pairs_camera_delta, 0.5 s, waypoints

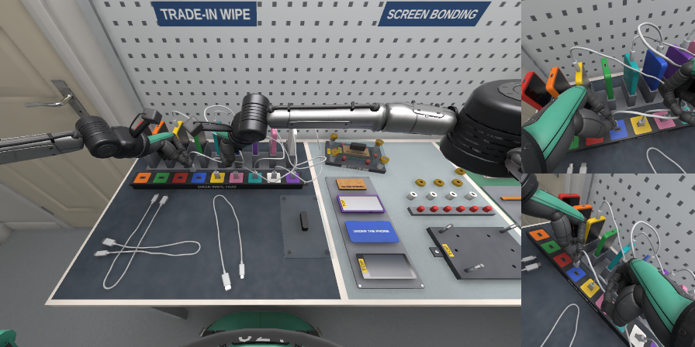R -100 -31 524, -20 70 68, -35 -70 62, 0, tips 18 40 107, 19 53 108, 7 44 64, -10 43 57, -22 42 52. L -212 -36 555, 48 57 66, 14 70 -70, 0, tips 16 -39 125, 17 -51 126, 6 -44 67, -10 -42 59, -22 -41 54. Base. Head 0 43. Camera 489, 0 -67 -74

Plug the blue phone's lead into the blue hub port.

R: position x=+10 y=+9 z=+13 thumb thumb_x=+1 thumb_y=+5 thumb_z=-3 index index_x=+1 index_y=-5 index_z=-3 middle middle_x=+0 middle_y=+0 middle_z=+0 ring ring_x=+0 ring_y=+0 ring_z=+0 little little_x=+0 little_y=+0 little_z=+0 | L: position x=+7 y=+5 z=+10 rotation rx=+0.1 ry=-0.2 rz=-0.1 thumb thumb_x=+0 thumb_y=-8 thumb_z=-3 index index_x=+1 index_y=+7 index_z=-2 middle middle_x=+0 middle_y=+0 middle_z=+0 ring ring_x=+0 ring_y=+0 ring_z=+0 little little_x=+1 little_y=+1 little_z=+1 | base forward=+0 left=+0 turn_left=+0.0
